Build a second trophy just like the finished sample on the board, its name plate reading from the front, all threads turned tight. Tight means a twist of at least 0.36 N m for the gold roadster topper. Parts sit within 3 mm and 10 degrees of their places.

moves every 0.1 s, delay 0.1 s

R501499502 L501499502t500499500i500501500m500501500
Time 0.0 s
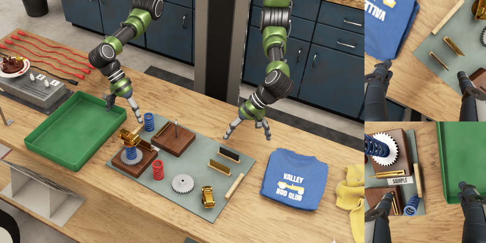C545 R442777537502599490417507556126t500425646i512574647m488574647e464719635 L553775506496600494400495492126t500575645i512426647m488426647e583715600

R495496504500502500500 L506497500499502500500t500491500i500509500m500509500
R487488508499505501500 L515492497497504499500t500488500i500512500m500512500
R478478513498510501500 L525486495495508498500t500489500i500511500m500511500
R471470518497516502500 L532481493492513496500t500489500i500511500m500511500
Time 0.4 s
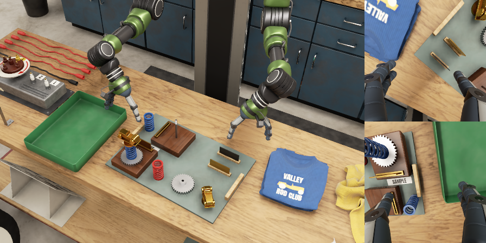C545 R440775538501599490419507558126t500425646i512574647m488574647e464719636 L556774505496600493400496494113t500566646i512436647m488436647e583715601

R468466520496521502500 L535479493490517495500t500489500i500511500m500511500
R467466520495524503500 L536479493488519494500t500489500i500511500m500511500
R467466520495526503500 L535480493488520493500t500489500i500511500m500511500
R467467519494526502500 L534480493488520492500t500489500i500511500m500511500
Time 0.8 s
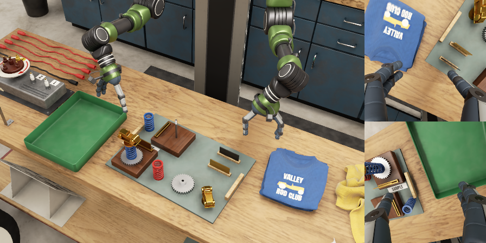C545 R430765543496599486433508574126t500425646i512574647m488574647e464721642 L566767502499599483401501511088t500553646i512448647m488448647e586715600

R467467519494526502500 L534480492489520491500t500489500i500511500m500511500
R467468519493526502500 L533480492489520491500t500499500i500501500m500501500
R467467519493526502500 L533481493489520490500t500492499i500506499m500506499
R468467520493526501500 L533481493489520489500t500496500i500504500m500504500
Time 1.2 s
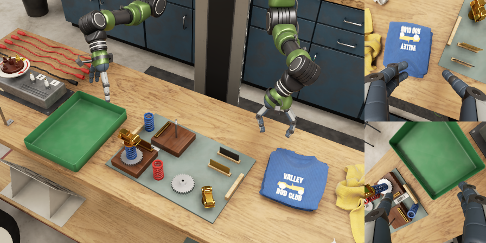C545 R420755549490598481455512589126t500425646i512574647m488574647e465723648 L576761499503596471406512531070t500544646i512457647m488457647e589715600

R468467519492525501500 L533481493489520489500t500492499i500506499m500506499
R468467520492525501500 L534481493489519488500t500483497i500514498m500514498
R467468519491525500500 L534481493490519487500t500495500i500504500m500504500
R467467519491525500500 L534481493490518487500t500504501i500498501m500498501
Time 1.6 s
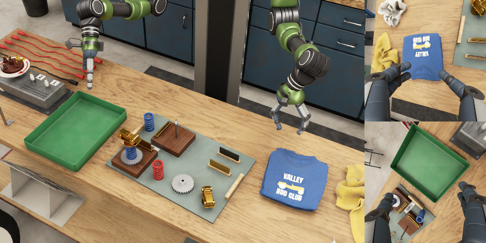C545 R410745554483596477481520596126t500425646i512574647m488574647e466724652 L587755496506591458417528548048t500532644i512467646m488467646e591715600

R467467519490525500500 L534481493490518486500i500494501m500494501
R467467520490525500500 L533481493490518486500
R466466520490524500500 L534481493490517485500
R464465521491522499500 L534480493490517484500
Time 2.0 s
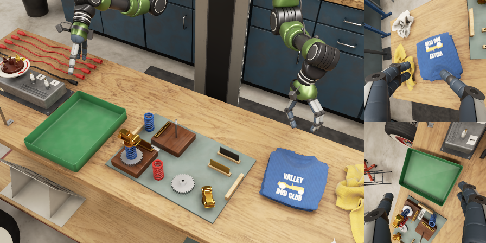C545 R399734559477593473507530595126t500425646i512574647m488574647e466725654 L597749493510584447433545559059t500539646i512463647m488463647e593715599

R467467519493517499500 L534481493491516484500
R472473517495512500500 L534481493491516483500
R481481512 L535480492491515484500
R489490508 L538478491492514485500
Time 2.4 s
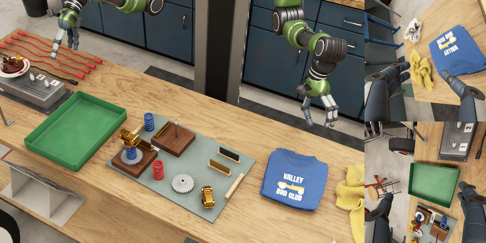C545 R389724564473591470524537590126t500425646i512574647m488574647e463724653 L607743490513577437453561564060t500539646i512462647m488462647e595714599

L536479491493511488500
L531482493496507491500
L522488496497504494500
hold
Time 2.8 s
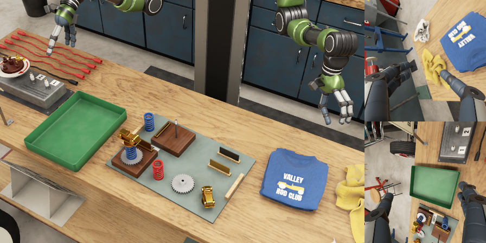C545 R387723566472591470525537590126t500425646i512574647m488574647e462724653 L618736487515570430468570564060t500539646i512462647m488462647e598713598

hold
L502499501
hold
hold
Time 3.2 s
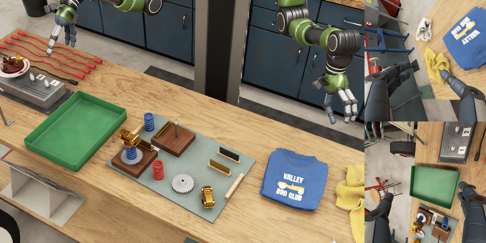C545 R387723566472591470525537590126t500425646i512574647m488574647e462724653 L620735486515569430471571564060t500539646i512462647m488462647e599713598

hold
hold
L501500502
R500501503 L501500503
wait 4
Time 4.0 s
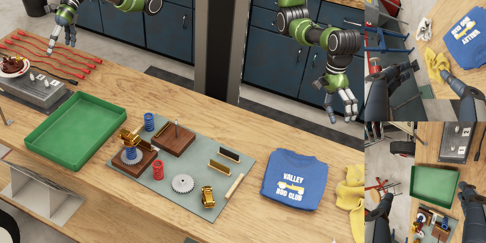C545 R388723566472591470525537590126t500425646i512574647m488574647e462724653 L620735486516569430471571564060t500539646i512462647m488462647e599713598

B500503498
B502510493
L501501502 B504521486
B506532480
B508541474
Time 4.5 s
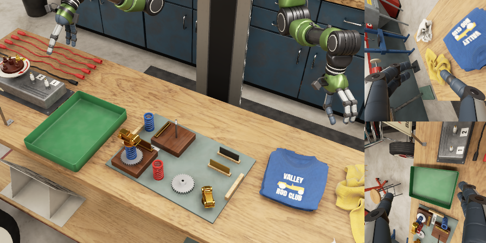C545 R388723568471591471527537589126t500425646i512574647m488574647e465724653 L619734484514569429472572564060t500539646i512462647m488462647e601713595

B510549468
B511556463
B512561460
B513563458
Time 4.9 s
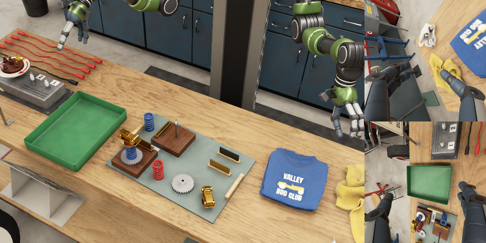C545 R398723572469591473534537586126t500425646i512574647m488574647e482724651 L621735468508569428478571566060t500539646i512462647m488462647e612713581

B514564458
B514564458
B513562459
B512558461
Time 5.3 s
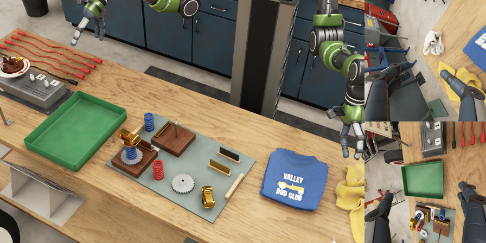C545 R413723579465591478546537581126t500425646i512574647m488574647e509724645 L619735445498569428487571569060t500539646i512462647m488462647e627713555

B510553466
B509546470
L499499503500500500500 B507537476
B505527482
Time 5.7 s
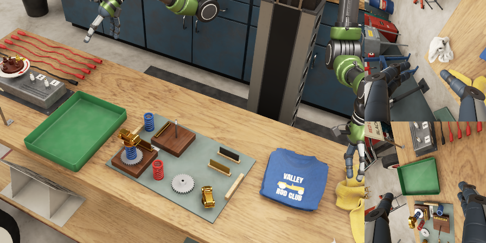C545 R423722582463591481553537576126t500425646i512574647m488574647e521724640 L617736430491569429493571570060t500539646i512462647m488462647e633713543

B503516489
L498498504
hold
hold
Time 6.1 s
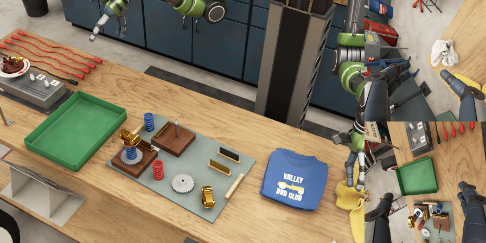C545 R427723583463591483556537574126t500425646i512574647m488574647e527724638 L614736424489570429496571570060t500539646i512462647m488462647e635713536

hold
hold
hold
R503500499 L502502501
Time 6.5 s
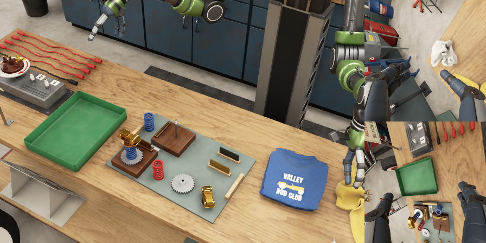C545 R426723584463591482556537574126t500425646i512574647m488574647e527724638 L614735425489569429496571570060t500539646i512462647m488462647e635713536

R502503501e491500493 L501504502e495496489
R501510502e491506493 L500509503e495502489
R500518503e491514493 L500516503e495510489
R500526503e491521493 L500524502e495516489
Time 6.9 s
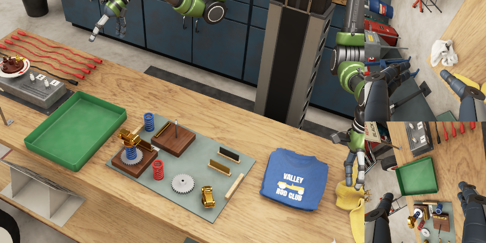C545 R427723583463591483556537574126t500425646i512574647m488574647e527724638 L614736425489570429496571570060t500539646i512462647m488462647e635714536

R500533502e492525494 L501532501e495521490
R501535501e493527494 L501536501e495523490
R501534501e493527494 L501535501e495523490
R501532502e492527494 L501532502e495522490
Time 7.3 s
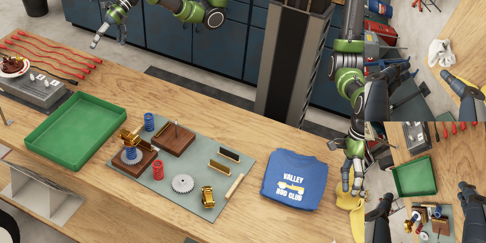C545 R426732583463591483556537574126t500425646i512574647m488574647e528732638 L614745425489570429496571570060t500539646i512462647m488462647e635722536

R500531502e491526494 L501530502e495522489
R500529502e490526493 L501528502e495522488
R500530502e491527493 L501529501e495522489
R501530502e491527494 L501529501e495522489
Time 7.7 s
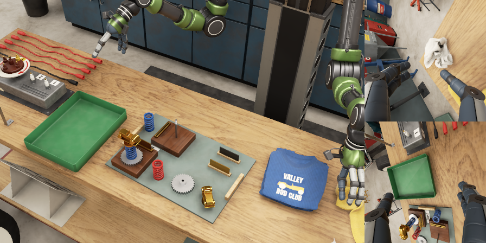C545 R427742583463591483556537574126t500425646i512574647m488574647e528741638 L614754425489569429496571570060t500539646i512462647m488462647e635731537

R501530502e491527494 L501530501e495522489
R501529502e491526493 L501529501e495522489
R501528502e491526493 L501528502e495522489
R500529502e491526493 L501528502e495522489
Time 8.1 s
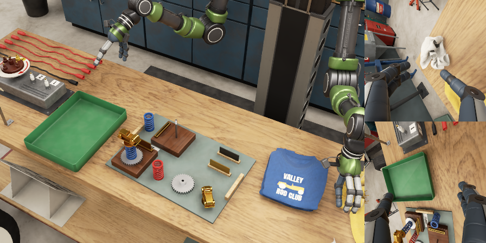C545 R427751583463591483556537574126t500425646i512574647m488574647e528750638 L614764425489570429496571570060t500539646i512462647m488462647e635740536

R500529501e491526494 L501528502e495522489
R500528501e491526493 L501528501e495522489
R501524501e489525493 L501524501e495521488
R501517502e489519493 L501517501e495515488
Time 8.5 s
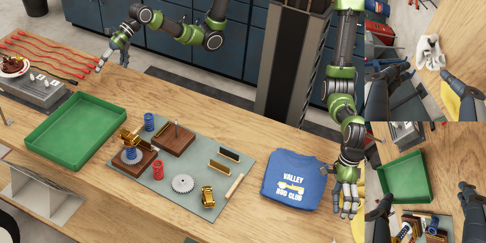C545 R426760583463591483556537574126t500425646i512574647m488574647e528759638 L614772425489569429496571570060t500539646i512462647m488462647e635749536

hold
hold
hold
hold
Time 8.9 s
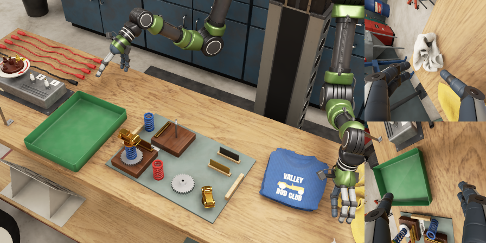C545 R427763583463591483556537574126t500425646i512574647m488574647e527765637 L614776425489569429496571570060t500539646i512462647m488462647e635754536

L494502507498503498500t500497500i500502500m500502500
L486503513495507496500t500489500i500511500m500511500
L478504519494512493500t500488500i500512500m500512500
L474504522493516490500t500488500i500512500m500512500
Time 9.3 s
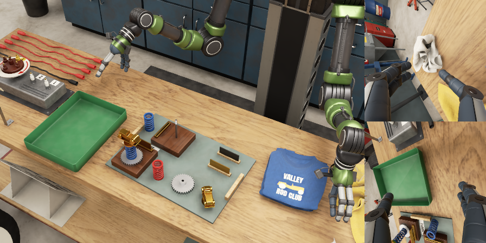C545 R427764583463591483556537574126t500425646i512574647m488574647e527765637 L611777428487567427502573568045t500531646i512469647m488469647e634756539

L475503522494519488500t500489500i500512500m500512500
L476503521495520486500t500493498i500505499m500505499
L479503519495520485500t500496500i500502500m500502500
L481503517496521485500t500495498i500503499m500503499
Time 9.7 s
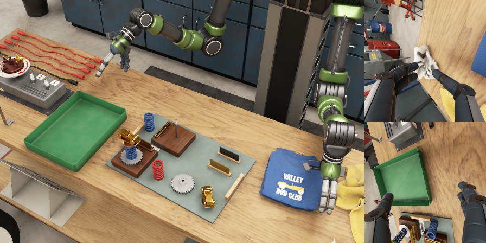C545 R427764584463591483556537574126t500425646i512574647m488574647e527765637 L604777433482565427522576562026t500522645i512478646m488478646e632758544

L482503516498521484500t500488496i500509498m500509498
L482502516500521484500t500498500i500501500m500501500
L482502515501520484500t500493498i500506499m500506499
L483502515501520484500t500506502i500498501m500498501
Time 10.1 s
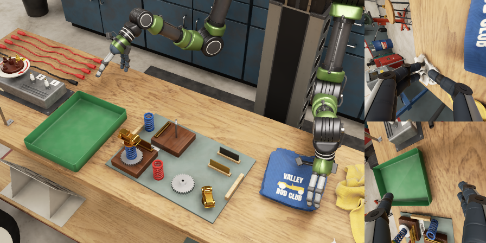C545 R427764584463591483556537574126t500425646i512574647m488574647e527765637 L597778438476568430551570551016t500515644i512482646m488482646e629759547

L483502515501520484500t500505502
L483502515500521484500
L483502515499521484500
L483502515498521484500
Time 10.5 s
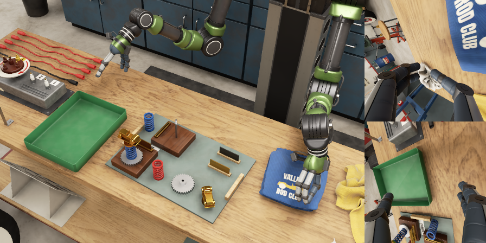C545 R427764583463591483556537574126t500425646i512574647m488574647e527765637 L591779443474572436572559537021t500520646i512482646m488482646e626760549

L483502515498521485500
L483502515498521485500
L483502515498521485500
L483502515498521485500
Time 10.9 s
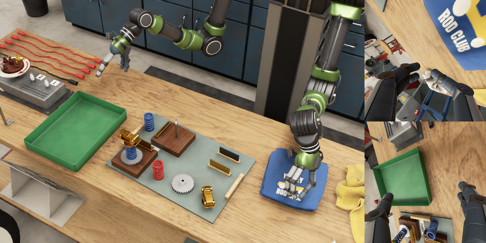C545 R426764584463591483556537574126t500425646i512574647m488574647e527765637 L586779447472575440585548521021t500520646i512482646m488481646e625760551

L483502515498521485500
L483502515497522485500
L483503515497522485500
L483503515496522486500
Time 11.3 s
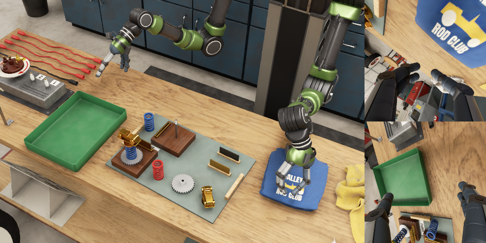C545 R426764584463591483556537574126t500425646i512574647m488574647e527765637 L580780452471579445595532496021t500520646i512481646m488481646e623761554

L483503515496522486500
L483502515496522486500
L483502515496522486500
L483502515497522487500
